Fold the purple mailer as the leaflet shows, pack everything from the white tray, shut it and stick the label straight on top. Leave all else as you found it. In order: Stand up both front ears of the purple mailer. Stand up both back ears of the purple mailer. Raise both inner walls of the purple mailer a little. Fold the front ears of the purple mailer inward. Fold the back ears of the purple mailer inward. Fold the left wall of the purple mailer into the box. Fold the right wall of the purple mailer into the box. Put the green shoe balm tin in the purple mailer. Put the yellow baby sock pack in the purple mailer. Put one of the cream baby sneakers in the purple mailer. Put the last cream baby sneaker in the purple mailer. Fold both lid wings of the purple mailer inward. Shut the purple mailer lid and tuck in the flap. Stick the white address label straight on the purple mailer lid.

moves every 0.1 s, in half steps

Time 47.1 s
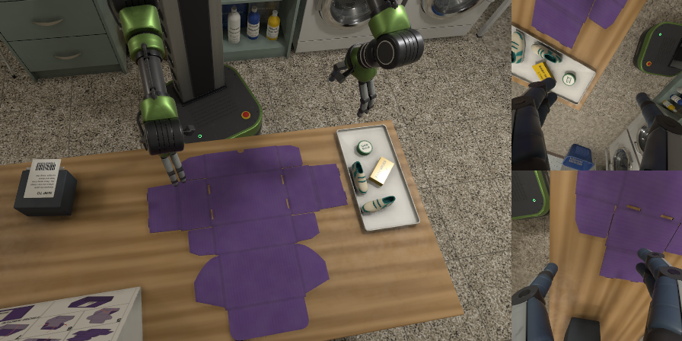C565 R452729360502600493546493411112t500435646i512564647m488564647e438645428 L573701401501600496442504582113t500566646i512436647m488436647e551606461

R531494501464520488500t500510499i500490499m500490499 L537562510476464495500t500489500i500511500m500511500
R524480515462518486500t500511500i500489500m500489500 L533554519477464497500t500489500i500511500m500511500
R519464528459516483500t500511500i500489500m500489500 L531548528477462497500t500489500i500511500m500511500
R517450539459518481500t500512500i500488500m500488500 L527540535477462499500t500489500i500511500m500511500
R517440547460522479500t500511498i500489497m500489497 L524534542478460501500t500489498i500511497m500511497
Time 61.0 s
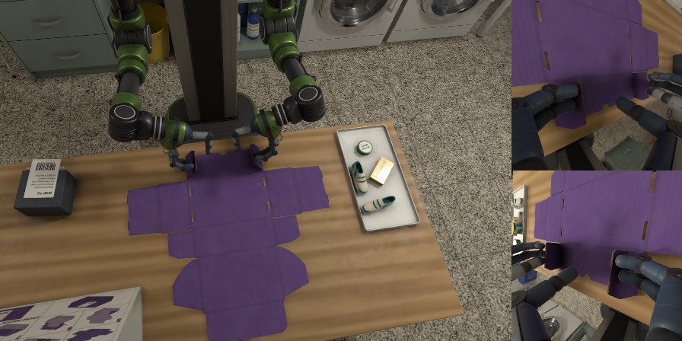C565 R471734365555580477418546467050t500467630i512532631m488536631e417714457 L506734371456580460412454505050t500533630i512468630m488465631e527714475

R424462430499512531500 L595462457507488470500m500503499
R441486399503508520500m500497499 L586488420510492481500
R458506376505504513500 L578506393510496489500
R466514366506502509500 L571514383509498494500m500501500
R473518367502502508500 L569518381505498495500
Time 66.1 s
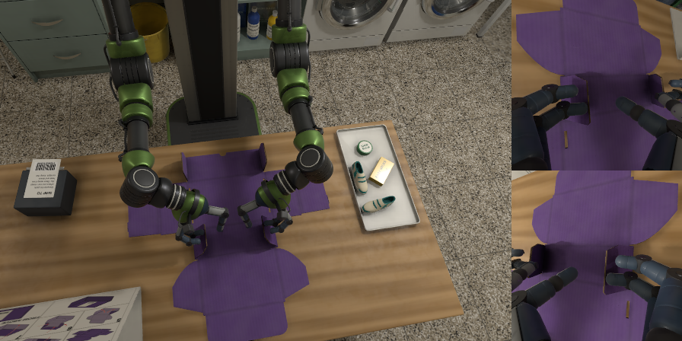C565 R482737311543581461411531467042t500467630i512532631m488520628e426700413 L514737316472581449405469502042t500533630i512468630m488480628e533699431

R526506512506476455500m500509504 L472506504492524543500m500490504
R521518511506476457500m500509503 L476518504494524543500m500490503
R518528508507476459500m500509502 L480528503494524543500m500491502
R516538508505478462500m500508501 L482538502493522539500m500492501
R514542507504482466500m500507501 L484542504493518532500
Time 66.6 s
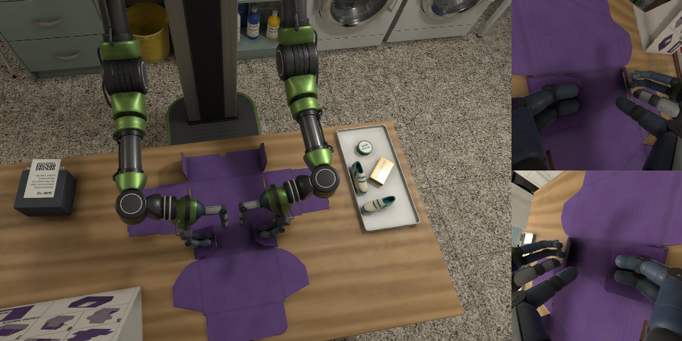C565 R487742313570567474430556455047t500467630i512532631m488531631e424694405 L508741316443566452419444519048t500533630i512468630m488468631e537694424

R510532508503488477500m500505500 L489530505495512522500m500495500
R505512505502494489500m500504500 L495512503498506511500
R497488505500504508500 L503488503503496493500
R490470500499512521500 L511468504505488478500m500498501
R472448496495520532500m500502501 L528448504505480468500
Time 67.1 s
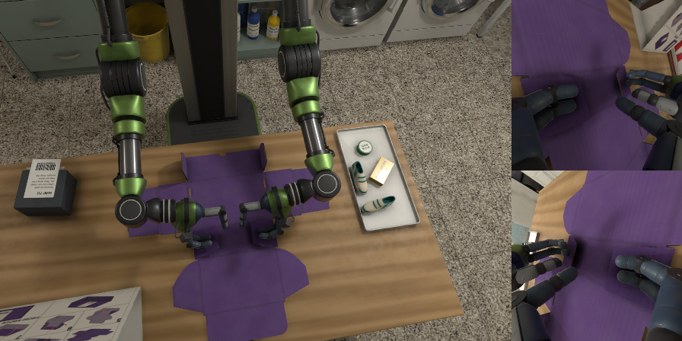C565 R487742313570567474430556455049t500467630i512532631m488534631e424692402 L509742316443567452419445519050t500533630i512468630m488465631e538691421

R453432493492522537500 L545432508506478464500
R430430492493524539500 L567430513505476462500m500501500
R409434489495524538500m500498500 L588432516507476461500m500502499
R392454495500520533500m500497499 L605454529509480467500m500503499
R381476508506516527500 L613476545513484476500
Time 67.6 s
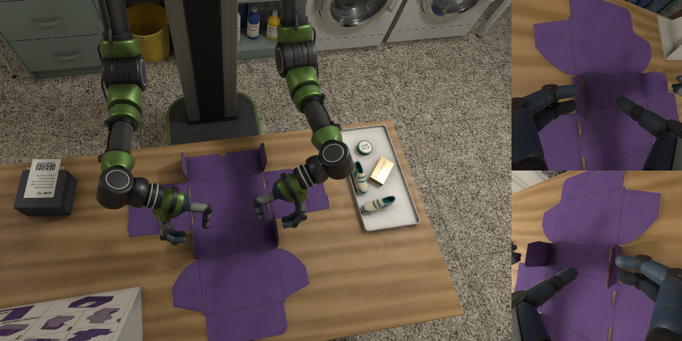C565 R471730311546580463413534466049t500467630i512532631m488533631e422699411 L525730319469580449406466504049t500533630i512468630m488467631e537698430

R374498522511510522500 L615500561517490484500
R372510532514508517500 L613510570520492487500
R374518540516506515500 L607518578520494491500
R376526550515504513500 L600526585519496493500
R385534560514502509500 L590534594518498496500
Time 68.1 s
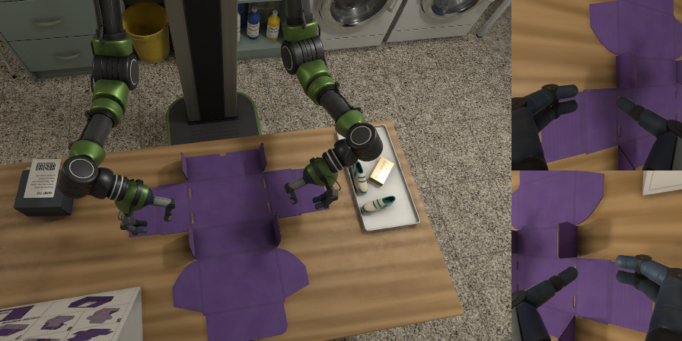C565 R445733317535588468408527473048t500467630i512532631m488532630e415701415 L547733334477588459404473495048t500533630i512468630m488468631e543701437

R393540570512502507500 L581540600514498497500
R399548577512502505500 L572546604514498499500
R406548582511500504500 L564548606512500499500
R431538564509500502500 L546538582
R460522538 L526524549
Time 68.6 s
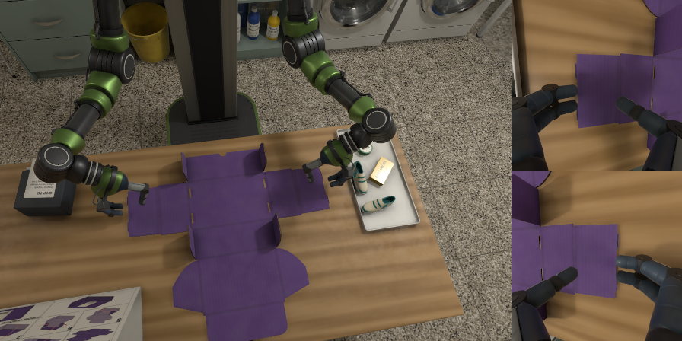C565 R427742331533591474407527475048t500467630i512532631m488532630e409706425 L560742354478591465404474493048t500533630i512468630m488468631e545705447

hold
hold
R499500502
hold
hold
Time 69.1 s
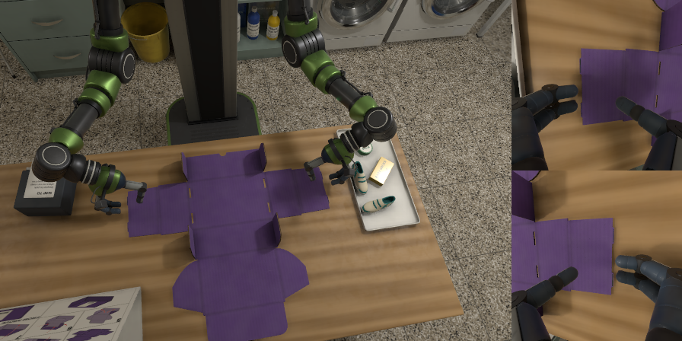C565 R425743332532591475407526476048t500467630i512532631m488532630e409706426 L560743355478591466404474493048t500533630i512468630m488468631e545706449

hold
hold
R499498502 L501498504
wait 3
R504516501500500502500 L496516499502498500500
R508534498499502504500 L493532496501498498500
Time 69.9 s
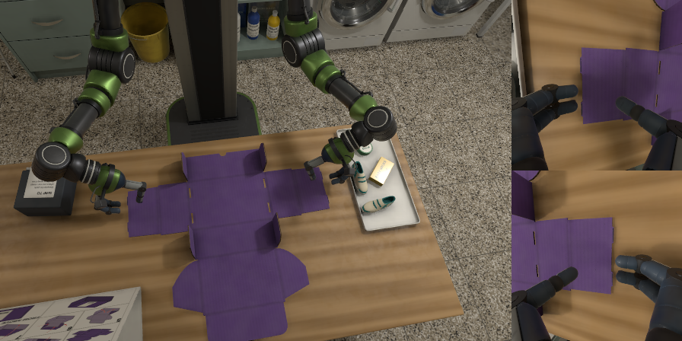C565 R425743332532591475407526476048t500467630i512532631m488532630e409706426 L561743355478592466404474493048t500533630i512468630m488468631e545706449

R512548497499502506500 L490548492501498496500
R513550495 L489550490501498494500
R514536499 L488536493
R515520501 L485518495
R517506504 L483506498
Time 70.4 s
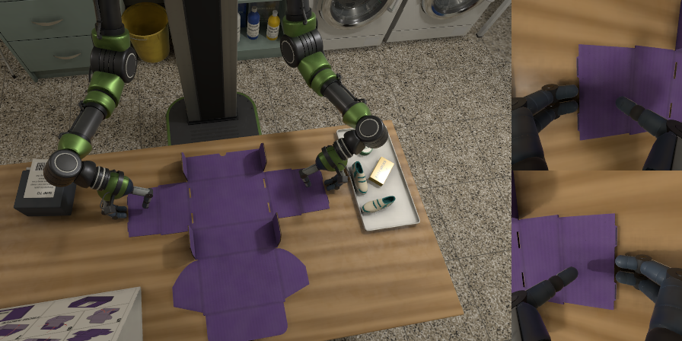C565 R428751331529592475406523476048t500467630i512532631m488532630e410707427 L558751353481592467403477491048t500533630i512468630m488468630e543706449

R518506506m500500501 L481504498
R515504505 L485504499m500500501
Rm500499502
Rm500497502 L492504500m500503502
R507504503m500495502 Lm500504502
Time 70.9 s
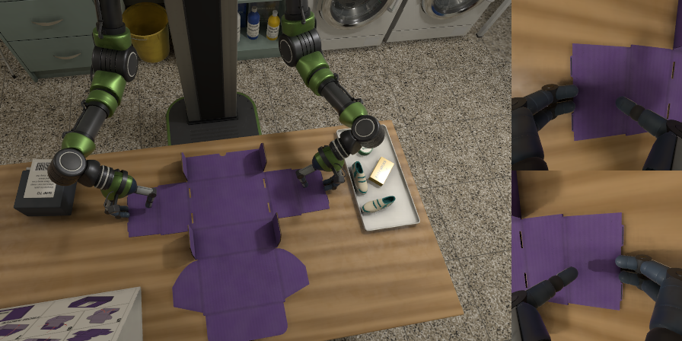C565 R430751332528592475405523476050t500467630i512532631m488536630e411707427 L557751353482593467403478491050t500533630i512468630m488465630e543706449

R507498503m500494502 L494498499m500505502
R507490503 L494490499m500506502
R509480502500500498500m500492501 L492478500m500507501
R509470504500500500500m500491500 L490468500m500508500
R512462505m500489499 L488460501500500500500m500510499
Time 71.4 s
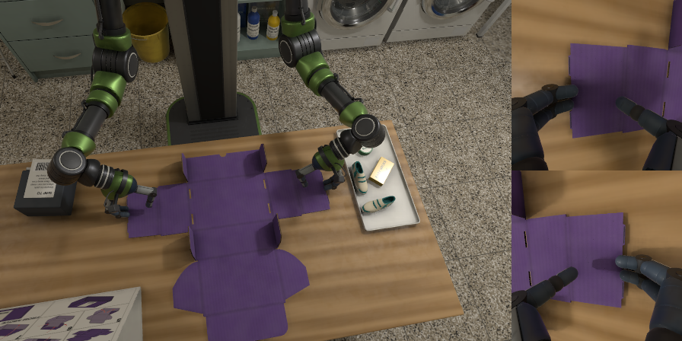C565 R430749332528592475405523477051t500467630i512532631m488538633e411707427 L556749353482593467403478491051t500533630i512468630m488462633e542707449

R516458507499502502500m500488498 L482458502500500498500m500512498
R522460507499502504500m500486497 L477460499501498494500m500513497
R529462508498504509500m500484496 L471462499500498492500m500515496
R535464508498504511500m500483495 L464464496502496489500m500516495
R543464508499504513500m500481494 L458464496502496489500m500518494
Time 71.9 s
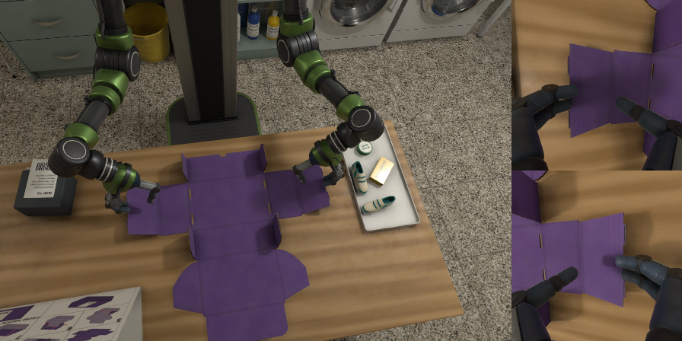C565 R433741332524593473404518478052t500467630i512532631m488540633e413707428 L554741352486593467402482490052t500533630i512468630m488460633e541707449

R551468508499504513500m500479493 L449468493503494487500m500520494
R550476511498506511500m500477493 L450476495502494489500m500521494
R516494507499504502500m500477494 L482494502501498496500m500521494
R477512507501500494500m500479495 L520510514497500505500m500520496
R455510527492500492500m500485498 L536510539489500507500m500515498
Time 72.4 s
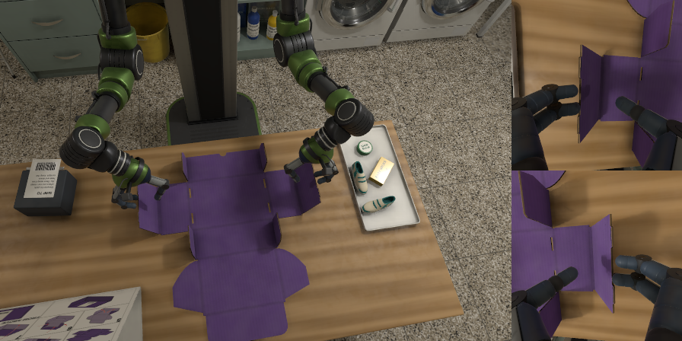C565 R437735333516594471403510479044t500467630i512532631m488524625e415707428 L549735351495594467401491488045t500533630i512468630m488475625e538707448

R457496553482502494500m500492501 L527496563482498500500m500508501
R477476586471504499500m500499503 L496476587472496494500m500503502
R501460607463504500500m500509505 L466460600464494488500m500493504
R536460609459506501500m500514505 L432462594461494484500m500488504
R566470597458506504500m500513503 L406470573461494484500m500488503
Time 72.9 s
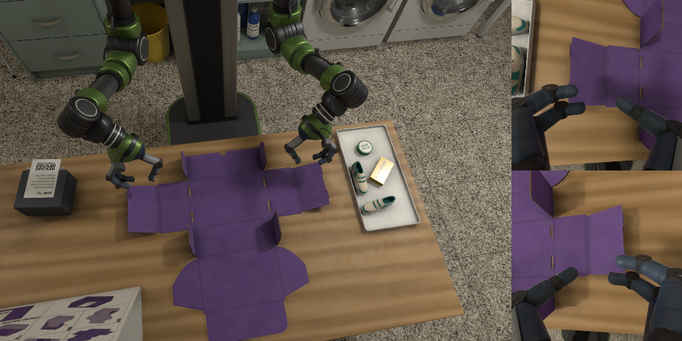C565 R434731347517587454402508479044t500467630i512532631m488524629e415713450 L548731366500587451401492487044t500533630i512468630m488476629e531713469

R596488574460506503500 L386486541464494486500m500492502
R613500551464506502500 L378500514466494487500
R622510539467506502500 L372510499468494487500
R618512532469504501500 L377512492471496488500m500499500
R588508524478502501500 L408508495480498492500
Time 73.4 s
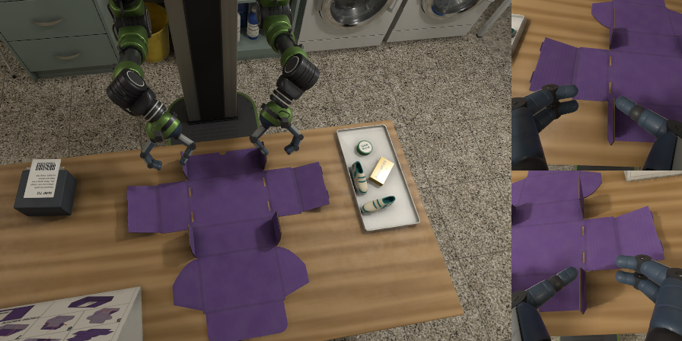C565 R455731358512574433401501483048t500467630i512532631m488532630e414713473 L524731369511573433401499484048t500533630i512468630m488469631e524713492

hold
L480500501494500499500
R507502503498500499500
hold
R500500502
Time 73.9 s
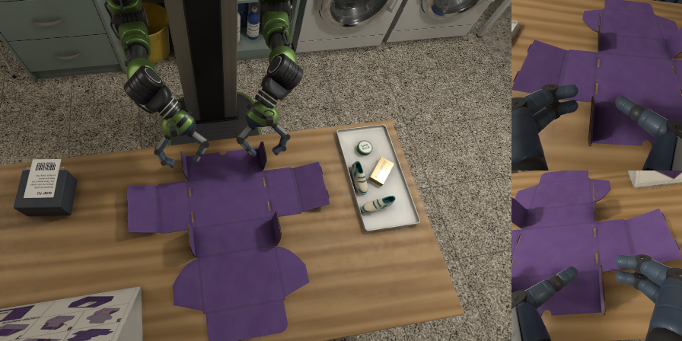C565 R461731359512570429401500483048t500467630i512532631m488532630e412713476 L518731368512570429401500483048t500533630i512468630m488468631e525713495

hold
R499500502t500504500i500496500m500496500 L499502502t500496500i500504500m500504500
R499512502t500505500i500495500m500495500 L501514504t500495500i500505500m500505500
R497526503t500505500i500495500 L501526504m500505500
R495536505t500505500i500495500m500495501 L501536506t500495500i500505500m500505500
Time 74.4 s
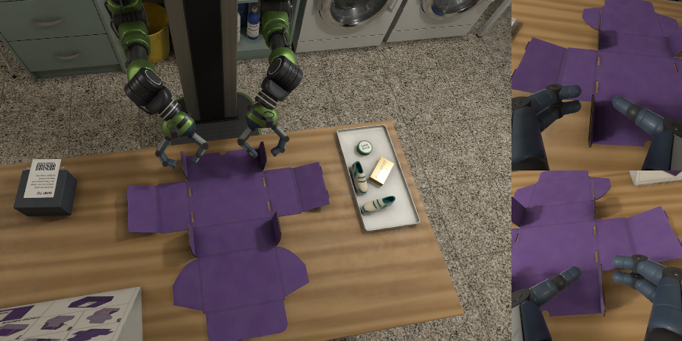C565 R461734359512570429401500483039t500471630i512527631m488527630e412712476 L518734369512570429401500483039t500529630i512473630m488473631e524713495

R493540506t500505500i500495500m500495501 L502540508t500495500i500505500m500505500
R493542506t500505500i500495500m500495500 L502542508t500495500i500505500m500505500
R495540505t500505500i500495500m500495500 L504540507t500495500i500505500m500505500
R497530505t500505500i500495500m500495500 L501530506t500495500i500505500m500505500
Rt500505500i500495500m500495500 Lt500495500i500505500m500505500
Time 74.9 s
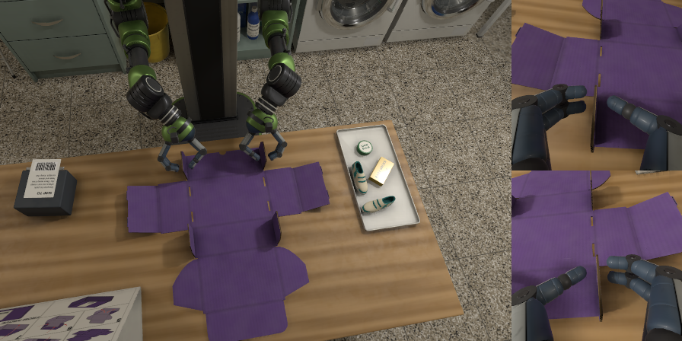C565 R460741360512570429401500483024t500479630i512520631m488520631e411712479 L518741370512569429401500483025t500521630i512480630m488480631e524712498

Rt500505500i500495500m500495500 Lt500495500i500505500m500505500
R501500504t500505500i500495500m500495500 Lt500495500i500505500m500505500
Rt500505500i500495500m500495500 L498498500t500495500i500505500m500505500
R503498503t500505500i500495500m500495500 L496498501t500495500i500505500m500505500
Rt500505500i500495500m500495500 Lt500495500i500505500m500505500
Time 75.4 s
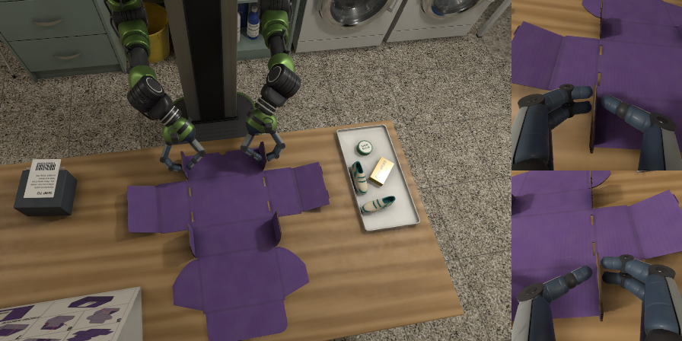C565 R460742360512570429401500483010t500486630i512513631m488513631e411712479 L518742370512569429401500483010t500514630i512487630m488487631e524712498

R502500501t500505500i500495500m500495500 Lt500495500i500505500m500505500
Rt500505500i500495500m500495500 Lt500495500i500505500m500505500
Rt500505500i500495500m500495500 Lt500495500i500505500m500505500
R502498501t500505500i500495500m500495500 L498500500t500495500i500505500m500505500
Rt500503497i500498498m500498498 L496500501t500497498i500502499m500502499
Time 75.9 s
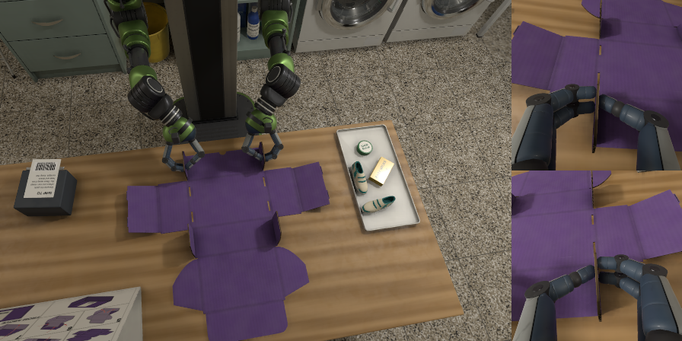C565 R461742360512570429401500483000t500491630i512508631m488508631e411712479 L518742370512569429401500483000t500509630i512492631m488492631e524712498

Rt500509492i500493495m500493495 Lt500491492i500507495m500507495
R502500500502500500500t500515487i500488491m500488491 L498500500502500500500t500485487i500511492m500512492
R503496495515500503500t500516487i500487492m500487492 L499496494515500503500t500483486i500513491m500513491
R504494491530500503500m500487492 L500494490530500505500m500513492
R505492485541500507500t500515489 L502492483541500507500t500484488
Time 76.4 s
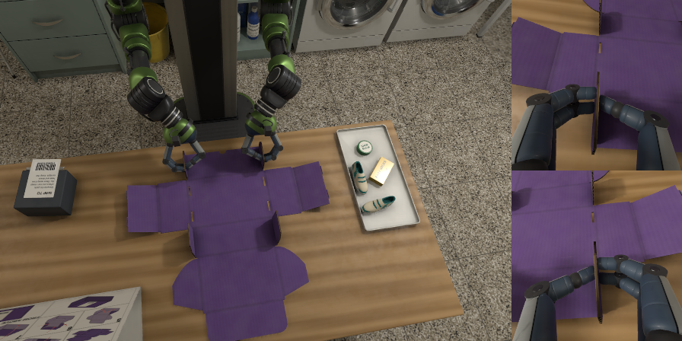C565 R461742360511576436401500483000t500493628i512508629m488508630e412713475 L517741369511576436401500483000t500507628i512493630m488492630e525713494

R504494481547500507500 L502494481545500508500i500513493
R504496481549500507500 L504498481547500507500
R504500481549500507500 L504500481549500509500
R504500483549500507500 L504500481549500509500
R504502483549500507500 L504502481551500508500
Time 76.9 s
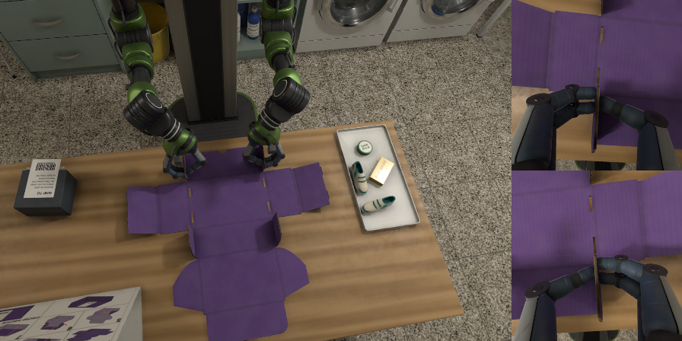C565 R462742356507591459401500484000t500493628i512508629m488508630e418713456 L518742365507591459401500483000t500507628i512493629m488493630e526713474

R504506481551500507500 L504506481551500508500
R503510479551500508500 L503508479551500508500
R504514474549498507500 L504514474549500509500
R505518470547498507500 L505518470545500508500
R507524468538500505500 L504522466536500506500
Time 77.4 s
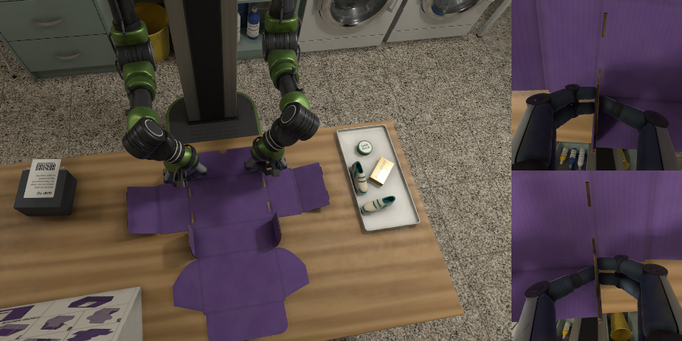C565 R462743351501600494401500483000t500493627i512508629m488508629e423709435 L519743361501600494401500483000t500507628i512492630m488492629e528709452

R506528466528500504500 L504528464528500506500
R506534466517500502500 L504532466t500485490i500513492m500514492
R505538468t500513491 L505536468
R506542472 L506540472
R505542476t500513492i500486491 L504540474
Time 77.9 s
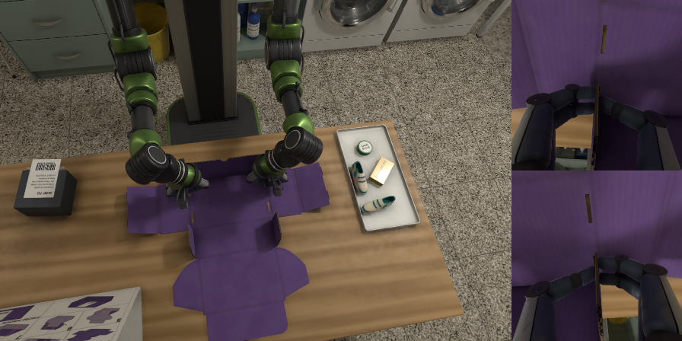C565 R464748345499600504401499483000t500494626i512508631m488508629e426705423 L520748354500600504401500484000t500506627i512492631m488492629e529705440

R503534485 L502532483t500486491i500514490
hold
Ri500485489
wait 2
Rt500507497i500492495m500492497 Lt500493496i500508495m500508497
Rt500501500i500499500m500499500 Lt500500499i500501500m500501500
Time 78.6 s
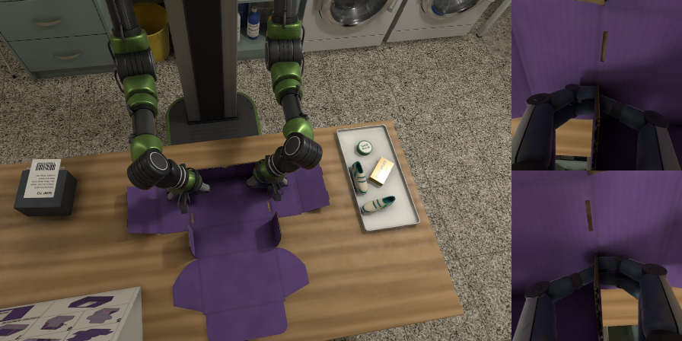C565 R464751344499600504401499483000t500494627i512508631m488508629e426704422 L520751353500600504401500484000t500507628i512492631m488492629e529704439

Rt500499500i500501500m500501500 Lt500502500i500499500m500499500
Rt500497500i500503500m500503500 Lt500503500i500497500m500497500
Rt500496500i500504499m500504500 Lt500503500i500496499m500496500
Rt500491500i500509499m500508500 Lt500508501i500491500m500491501
Rt500482501i500516499m500516501 Lt500517501i500484499m500484501
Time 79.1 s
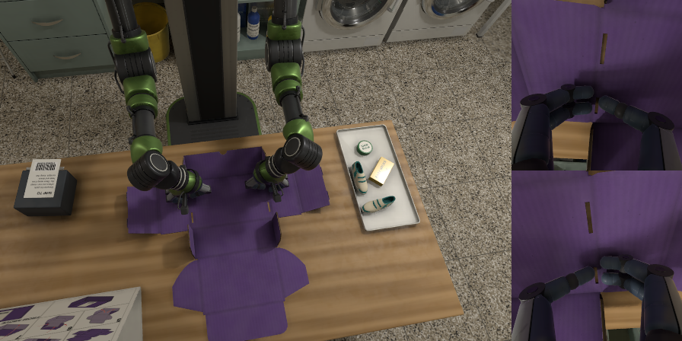C565 R464752343499600504401500483011t500487627i512515631m488514629e426704422 L520752352499600504401500483011t500513628i512486631m488486629e529704439

Rt500485502i500513500m500513502 Lm500487501
Rt500489502i500509500m500509501 Lt500511501
Li500496500
hold
hold
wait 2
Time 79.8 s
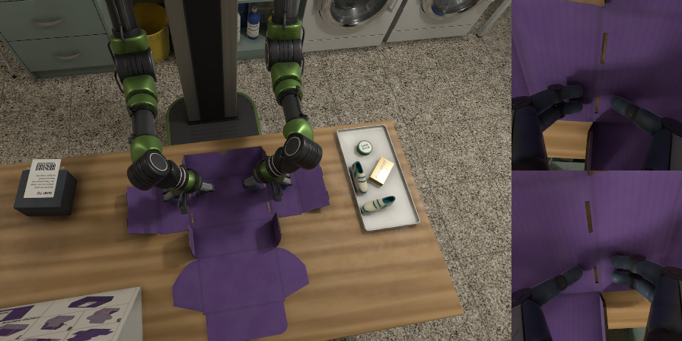C565 R464752343499600504401500483036t500473629i512526631m488526630e426704422 L520752352499600503401500483036t500527629i512474631m488475630e529704439

R501492494 L503490493
R503478479 L505478478
R504464464498500499500 L506464464498500499500
R505456454 L508456455
R505454452496500499500 L507454453496500499500
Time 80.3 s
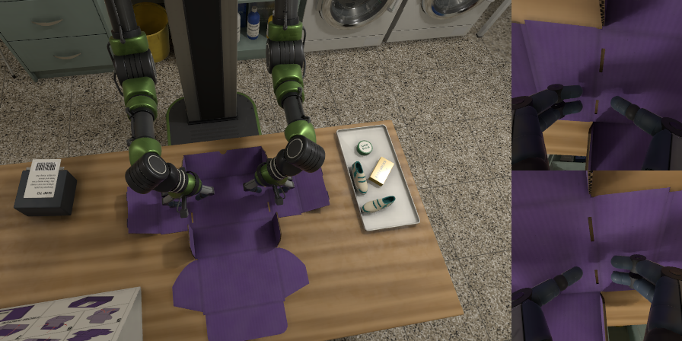C565 R465748339500600503401500483036t500473629i512526631m488526630e427702418 L521748348500600503401500483036t500527629i512474631m488475630e530702435

R507452451 L509452453
R507452453496500499500 L509452453
R507452453 L510452455496500499500
R505460462 L507460461
R502472475498500500500 L505474476
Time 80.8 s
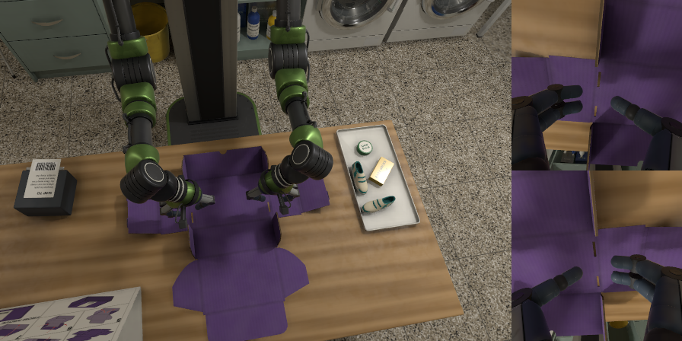C565 R466739329500600501401500483036t500473629i512526631m488526630e429696409 L523739338500600500401500483036t500527629i512474631m488475630e531696426

hold
hold
hold
L499498502
hold
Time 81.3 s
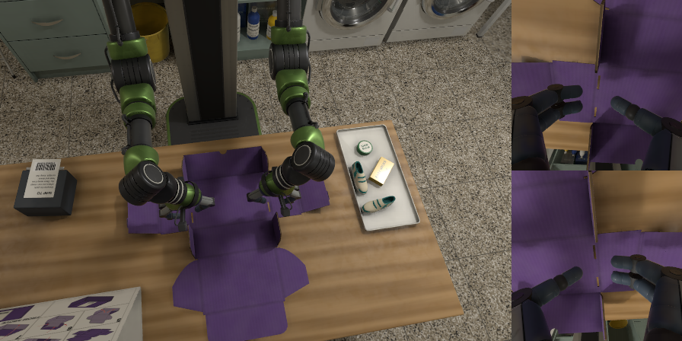C565 R466737327500600500401500483036t500473629i512526631m488526630e429695407 L523737336500600500401500483036t500527629i512474631m488475630e531695425

R503504493t500505500i500495500m500495500 L500502492t500495500i500505500m500505500
R504510474 L505508476
R505516460i500495500 L509516459t500495500i500505500
R506518447t500505500i500495500m500495500 L510518448t500495500i500505500m500505500
R506520445t500505500i500495500m500495500 L512520446t500495500i500505500m500504500
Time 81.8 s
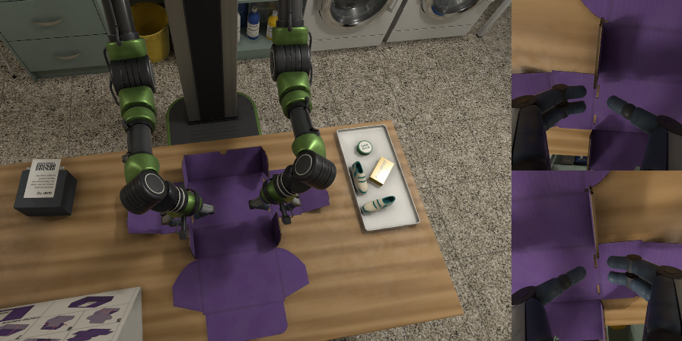C565 R467740322500600501401500483025t500478629i512521631m488521630e430691403 L524739331500600500401500483025t500521629i512479631m488480630e532691420

R507520443t500505500i500495500 L511520444t500495500i500505500m500504500
R505516454t500505500i500495500m500495500 L510516455t500495500i500505500m500504500
R504508472t500505500i500495500m500495500 Lt500495500i500505500m500504500
R504502489t500505500i500495500 L502502489t500495500i500505500m500504500
Rt500505500i500495500m500495500 L498498499t500495500i500505500m500504500
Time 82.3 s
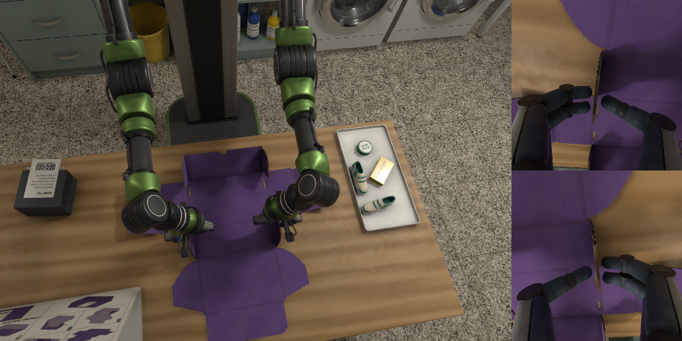C565 R468743313500600501401500483010t500486629i512514631m488514630e432684395 L526743323500600500401500483011t500514629i512486631m488486630e533684412

Rt500505500i500495500m500495500 Lt500495500i500505500m500504500
R503498503t500505500i500495500m500495500 Lt500495500i500505500m500504500
Rt500505500i500495500m500495500 L497500503t500495500i500505500m500504500
Rt500504500i500495499m500495500 Lt500496500i500501500m500504500
Rt500503498i500497498m500498499 L497498503t500501500m500505501
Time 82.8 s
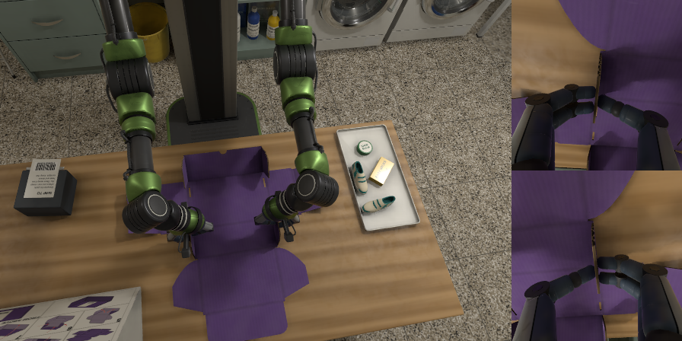C565 R469743313500600500401500483000t500492630i512508631m488508631e432683395 L526742322500600500401500483000t500508630i512491631m488491630e533684412

R503500503t500509492i500493494m500493495 L497500503t500497498i500504498m500502499
R501498506491500498500t500515487i500488492m500489492 L497498505492500500500t500490493i500509495m500507496
R501496512474500496500t500516486i500487491m500488491 L496496511477500497500t500483487i500513492m500510492
R499494521461500493500t500515488i500487492m500487492 L496494519462500495500t500483486i500514491m500512492
R498490525453500493500t500515489 L496492526453500493500t500483487
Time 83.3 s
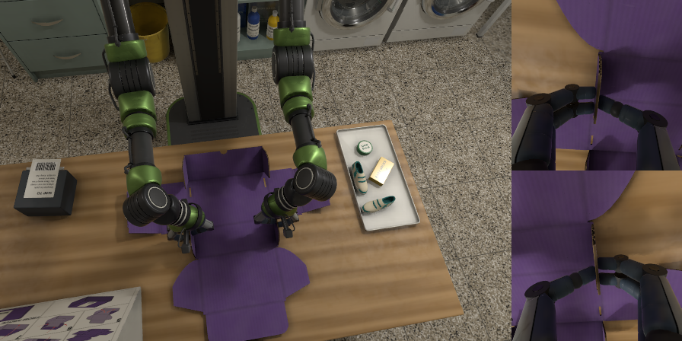C565 R469743314502600490401500483000t500493627i512508630m488508629e431690401 L525742323502600491401500483000t500506628i512492630m488492630e532690418

R496492528449500492500m500487493 L494494528449500492500
R498496527447500492500 L494498526447500492500t500484488
R496502528447500492500 L494502526447500492500i500515491
R496504528446500490500 L494506528447500492500
R496510534455500492500 L494512534455500492500
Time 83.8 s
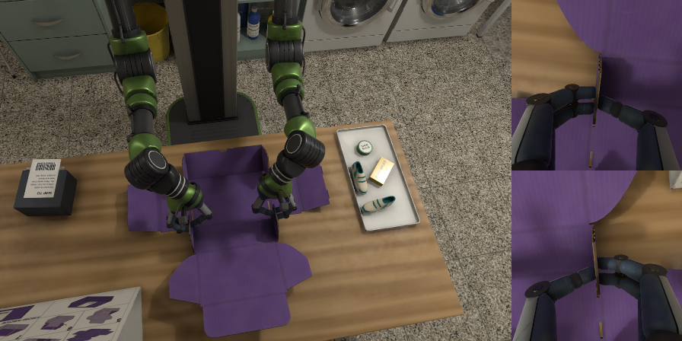C565 R468742318507590457401500483000t500493627i512508630m488508629e426704422 L525741327508590457401500483000t500506628i512492631m488491629e529704439

R495516540468500493500 L493518541468500495500
R494524545485500497500 L492526545485500497500
R494532545500500500500 L492534545500500500500
R494540543513500501500 L492540543513502503500
R495546540521498503500 L491546541519502504500
